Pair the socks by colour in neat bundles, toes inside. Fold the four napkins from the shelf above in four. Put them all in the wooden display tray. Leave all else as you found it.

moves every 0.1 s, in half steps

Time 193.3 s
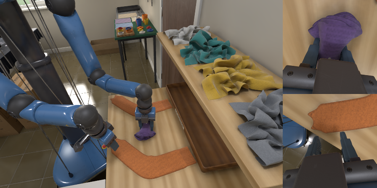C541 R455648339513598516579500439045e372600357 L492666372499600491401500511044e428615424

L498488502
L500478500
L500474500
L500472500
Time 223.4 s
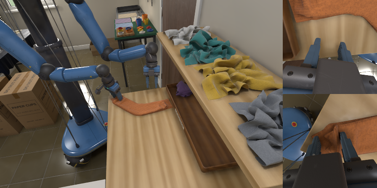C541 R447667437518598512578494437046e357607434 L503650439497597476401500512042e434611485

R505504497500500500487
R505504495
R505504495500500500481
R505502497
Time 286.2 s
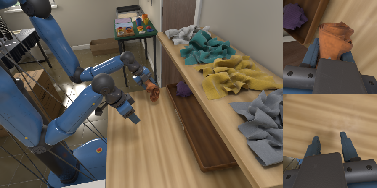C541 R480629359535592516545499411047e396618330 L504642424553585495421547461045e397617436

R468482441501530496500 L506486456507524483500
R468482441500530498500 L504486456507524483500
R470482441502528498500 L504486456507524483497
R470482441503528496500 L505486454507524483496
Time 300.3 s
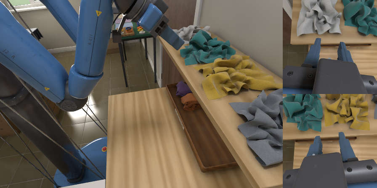C541 R519546357569570519526500403040e439573337 L510546426571570497496500400040e426573434

R504512600497494504500 L520518543499504504500
R505512602497492504500 L520518545501504504497
R504512600500492502500 L518518543501504504500
R502512595500492502497 L517516539499504504500
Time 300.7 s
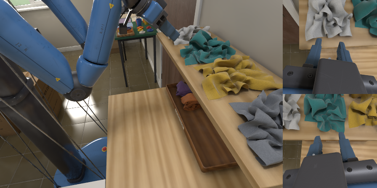C541 R521549380566572521531499405040e440572346 L515550436568573495492500400037e427572438

R501512593499492504500 L517514537499502504500
R501510593499492504500 L517516537501502504500
R502512595499492504500 L517516539501504504500
R507514592499494504500 L519516539501504504500
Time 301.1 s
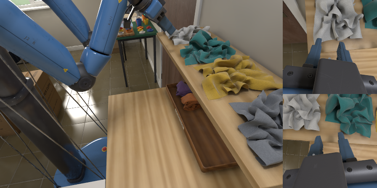C541 R521552400563574524536499407037e442569355 L518554444566575493490500401037e429572442

R518522571499496504500 L520522527501502506500
R529530549499496506500 L522526515501502508500
R535534535499498508500 L523526507501502508500
R536534531497498510500 L524526503501500506500
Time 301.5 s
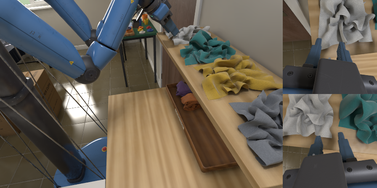C541 R528559412558578524538500407037e445566361 L524560448561579493488500401037e432570444

R536534533497498508500 L523528505501500506500
R531532535497498508500 L521526507501502506500
R517520523 L513516506
R505504507 L504504503500500502500
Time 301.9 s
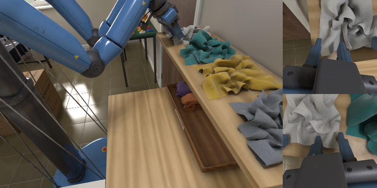C541 R534564418554581522539500408037e450562364 L528564449558581493488500401037e434569445

hold
hold
L498498498
hold
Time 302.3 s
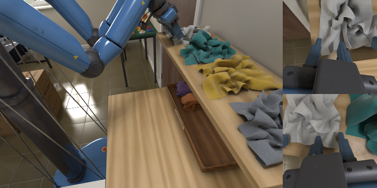C541 R533564417554581523539500408037e450562364 L527564449558581493488500401037e434569445

hold
hold
R500500500
hold
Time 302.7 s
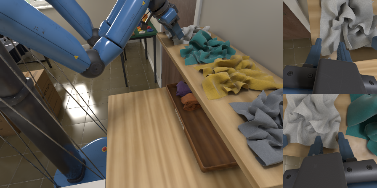C541 R534564418554581523539500408037e450562364 L527564449558581493488500401037e434569445

hold
R502508500 L502508500
R506518501 L506518501
R508522501 L508522503
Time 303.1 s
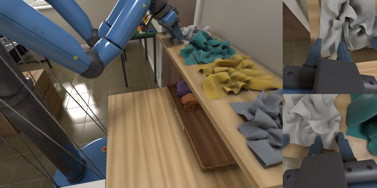C541 R534566417554581523539500408037e449563364 L528566449558581493488500401037e433569445

R506522503 L508522503
R502518502 L504518501
R500514500 L500514500
R500510498 L498510500
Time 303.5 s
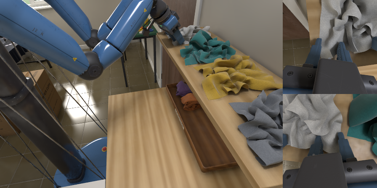C541 R535571418554581523539500408037e448564363 L529571450558581493488500401037e432570444

R500510498 L498510500
hold
L500508500
hold
hold
R500508500498500502494 L502508500500500502494
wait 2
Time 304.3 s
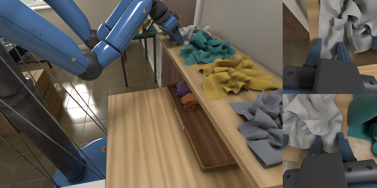C541 R535571418555580523539500408037e448564362 L529571450559581493488500401037e431571444

hold
hold
hold
R502508498498500502494 L502508500500500502494
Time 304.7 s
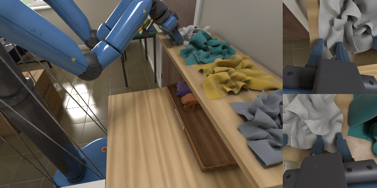C541 R535571418555580523539500408031e448564362 L529571450559581493488500401032e431571444

hold
hold
hold
R502508498498500502494 L502508500502500502494
hold
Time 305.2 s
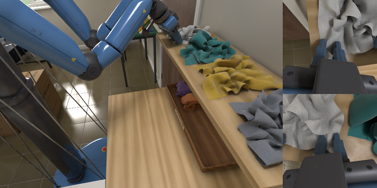C541 R535571418554581523539500408019e448564363 L529571450559581493488500401020e431571444

hold
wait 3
R502508498500500500494 L502508500500500502494
hold
R503508496498500502500
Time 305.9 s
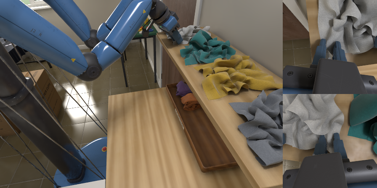C541 R535571418555580524539501408017e448564362 L529571450558581493488500401015e431571444

hold
hold
hold
R502508498498502502493 L502508500500500500493
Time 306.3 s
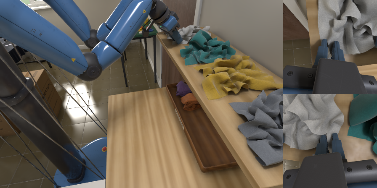C541 R535571418554580524539500408010e448564362 L529571450559581493488500401008e431571444

R502508498498502502493 L502508500500500500493
L502508500500500502495
hold
hold
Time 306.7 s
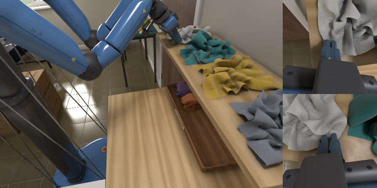C541 R535571418555581523539500408008e448564363 L529571449559581493488500401002e431571444

hold
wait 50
R498490502 L497490504
R493472503 L491470507
R491458507 L489458506
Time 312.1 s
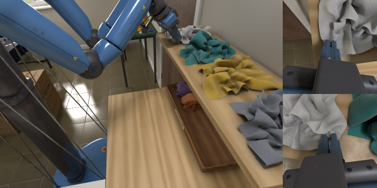C541 R534567418554581523538500408008e449563364 L528567450558581493488500401002e432570445

R483458506 L485458506
R470460500503500496500 L473462506501498496500
R458464494503504492500 L461464506499496492500
R453468491503506490500 L455468506499496492500
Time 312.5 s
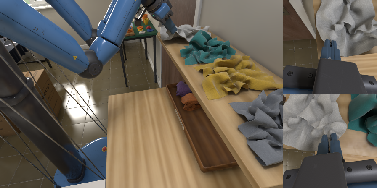C541 R527558418558579523537500407008e447563365 L521558452561579494490500401002e432570446

R452470493503504490500 L455470506499496492500
R456470494503504492500 L457470506499496492500
R460474494503504494500 L461474506499496492500
R476484497501502496500 L477484503
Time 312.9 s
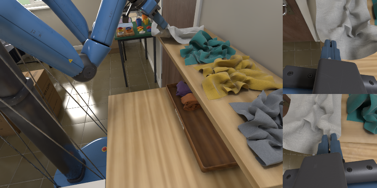C541 R517552417563574523534500406008e442566364 L512552453567574495493500400002e427572446

hold
hold
R502502498 L502500500
hold
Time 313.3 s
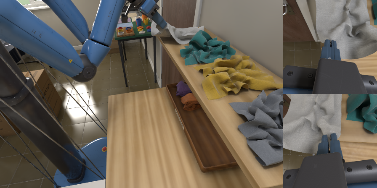C541 R517552417563574523534500406008e441566365 L512552453566575495493500400002e426572446

hold
hold
R498498502
hold
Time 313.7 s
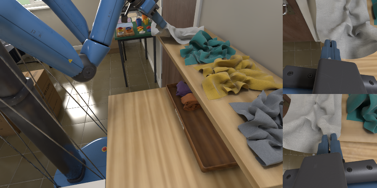C541 R517552417563574523534500406008e441566365 L512552453566575495493500400002e426572446

hold
hold
B496500500
B485501500
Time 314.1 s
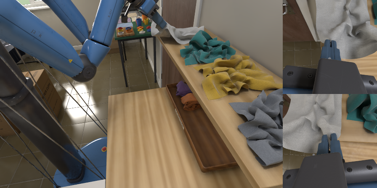C541 R517552417563575523534500406008e441566365 L512553453566575495493500400002e426572446

B469501500
B455501500
B449501499
R478490497 B450502499
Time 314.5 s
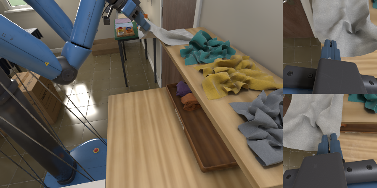C541 R496552414563574523534500406008e423566363 L491552451566575495492500400002e409572444

L492496497500498498500 B457502500
B470501500
B488500500
hold
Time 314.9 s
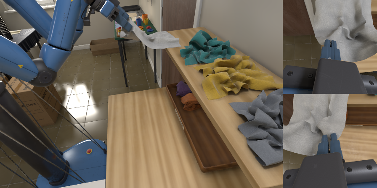C541 R483551413564574523534500406008e409566361 L478551449567574496493500400002e394573442

hold
hold
hold
hold
